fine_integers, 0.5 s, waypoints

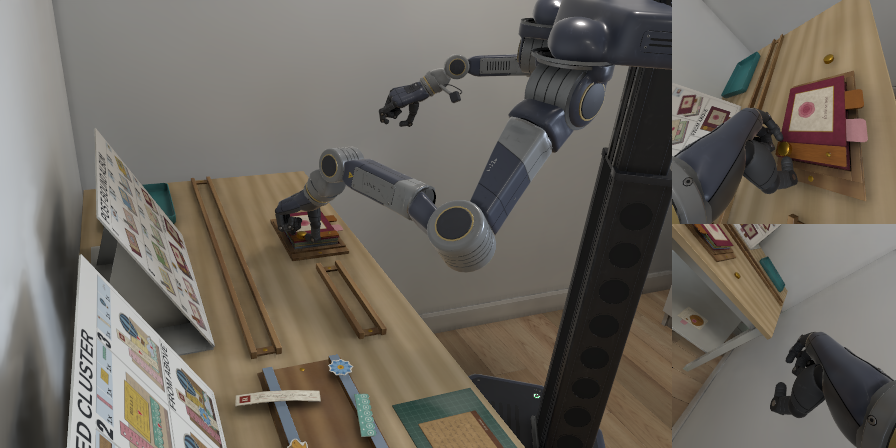R 436 -395 142, 33 -17 -93, 83 53 20, 20, tips 16 23 106, 17 72 107, 6 44 74, -10 40 66, -21 39 59. L 551 148 30, 0 0 -100, -92 40 0, 17, tips 17 -25 106, 17 -69 108, 7 -45 70, -10 -41 62, -22 -40 55. Base. Camera 235 1258 639, 19 -88 -44, -97 -23 4
43579,-39534,14171,13674,23960,228,1988,1629,2282,10636,1666,7185,10740,632,4355,7426,-989,3981,6610,-2124,3920,5912,55077,14807,3030,17215,-26242,61,1651,1681,-2515,10647,1718,-6852,10817,651,-4479,6950,-975,-4079,6160,-2173,-4010,5502,0,0,0

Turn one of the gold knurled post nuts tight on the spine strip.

43649,-39545,14114,13669,23965,208,1937,1624,2278,10635,1631,7185,10730,633,4354,7382,-993,3983,6567,-2119,3864,5954,55014,14886,2969,27774,-14544,76,1477,1672,-2535,10625,1718,-6749,10817,651,-4409,7342,-973,-4052,6512,-2117,-3846,5857,-9,3,0
